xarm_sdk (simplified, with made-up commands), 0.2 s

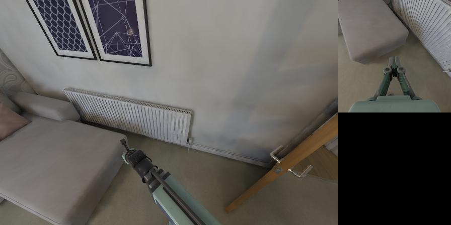R 357 583 968, 36 68 -64, 89 -46 0, 0. Base. Head 17 40. Camera 36 195 1661, 73 23 -65, 29 -96 0
arm.set_servo_cartesian([356.9, 582.7, 967.7, 179.8, -49.9, 62.6])
arm.set_gripper_position(0)
base.move(0.0, 0.0, 0.0)
head.move(17.1, 40.2)

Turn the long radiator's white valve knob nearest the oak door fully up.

arm.set_servo_cartesian([356.9, 582.7, 945.7, 179.8, -49.9, 62.6])
arm.set_gripper_position(1)
base.move(0.0, -0.1, 0.0)
